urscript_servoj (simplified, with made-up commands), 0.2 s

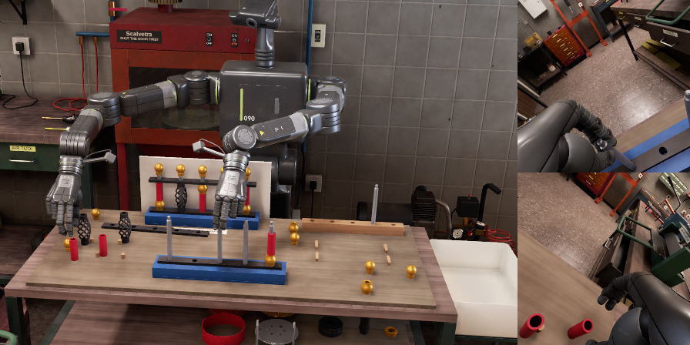R joints 82 56 -83 61 81 -47 6, 633 -465 988, 5 0 -100, 100 0 5, 48, tips 15 15 125, 23 78 125, 6 78 126, -10 41 66, -21 40 59. L joints 93 -2 -96 49 62 -58 64, 672 -66 1037, 9 -10 -99, -100 -2 -9, 1, tips 15 -37 125, 25 -54 126, 5 -53 125, -10 -43 56, -22 -42 51. Torso joints 344. Base. Camera 2189 118 1755, -93 -6 -35, -7 100 3
right: servoj([1.4253, 0.9706, -1.4458, 1.0570, 1.4217, -0.8235, 0.1123])
right: rq_move(128)
right: set_thumb([0.015, 0.015, 0.125])
right: set_index([0.023, 0.078, 0.125])
right: set_middle([0.006, 0.078, 0.126])
right: set_ring([-0.010, 0.041, 0.066])
right: set_little([-0.021, 0.040, 0.059])
left: servoj([1.6242, -0.0384, -1.6817, 0.8475, 1.0895, -1.0180, 1.1170])
left: rq_move(252)
left: set_thumb([0.015, -0.037, 0.125])
left: set_index([0.025, -0.054, 0.126])
left: set_middle([0.005, -0.053, 0.125])
left: set_ring([-0.010, -0.043, 0.056])
left: set_little([-0.022, -0.042, 0.051])
set_torso([0.344])
set_base([0.000, 0.000, 0.0000])

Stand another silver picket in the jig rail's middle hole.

right: servoj([1.4260, 0.9710, -1.4457, 1.0578, 1.4214, -0.8241, 0.1128])
right: rq_move(129)
right: set_thumb([0.015, 0.016, 0.125])
right: set_ring([-0.010, 0.041, 0.065])
left: servoj([1.6157, -0.0377, -1.6779, 0.8500, 1.0771, -1.0165, 1.1226])
left: rq_move(255)
left: set_thumb([0.016, -0.050, 0.121])
left: set_index([0.022, -0.044, 0.123])
left: set_middle([0.005, -0.049, 0.123])
left: set_little([-0.021, -0.041, 0.051])
set_base([0.000, 0.000, -0.0001])
